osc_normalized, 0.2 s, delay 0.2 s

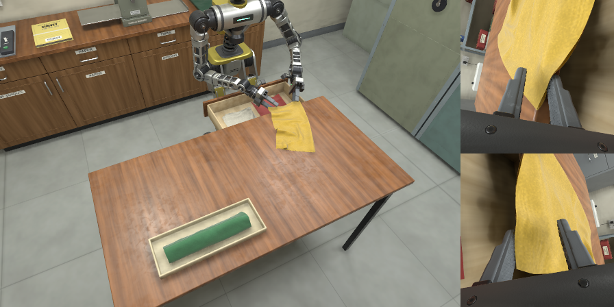R 456 35 798, 78 54 -32, 37 0 93, 46. L 476 157 812, 81 -49 -32, -38 0 -93, 26. Base. Camera 1465 -711 1845, -59 28 -76, 42 91 1

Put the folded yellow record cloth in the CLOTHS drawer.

[-0.011, -0.001, 0.023, 0.000, 0.000, 0.000, 0.40, 0.000, 0.000, 0.020, 0.000, 0.000, 0.000, 0.58, 0.000, 0.000, 0.000]
